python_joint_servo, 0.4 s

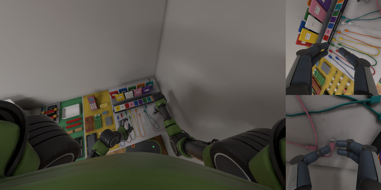R joints -19 4 79 -15 -115 -25, 414 -129 25, 6 4 -100, 74 66 7, 13, tips 0 -15 129, 12 14 131, -12 15 130. L joints -31 -49 134 16 -62 48, 272 128 173, 75 -7 -66, -58 -55 -60, 26, tips 0 22 145, 12 -21 147, -12 -21 146. Torso joints 816. Base. Head 3 62. Camera 96 4 953, 47 2 -88, 5 -100 0
right.servo_j([-0.332, 0.062, 1.374, -0.256, -2.010, -0.436])
right.gripper.move(0.013)
right.move_thumb(0.000, -0.015, 0.129)
right.move_index(0.012, 0.014, 0.131)
right.move_middle(-0.012, 0.015, 0.130)
left.servo_j([-0.547, -0.863, 2.332, 0.277, -1.079, 0.842])
left.gripper.move(0.026)
left.move_thumb(0.000, 0.022, 0.145)
left.move_index(0.012, -0.021, 0.147)
left.move_middle(-0.012, -0.021, 0.146)
torso.move(0.816)
base.move(0.000, 0.000, 0.000)
head.move(0.049, 1.080)

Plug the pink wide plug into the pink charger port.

right.servo_j([-0.321, 0.050, 1.354, -0.201, -1.972, -0.337])
right.move_thumb(0.000, -0.015, 0.130)
right.move_middle(-0.012, 0.015, 0.131)
left.move_index(0.012, -0.021, 0.146)
left.move_middle(-0.012, -0.020, 0.146)
head.move(0.048, 1.079)
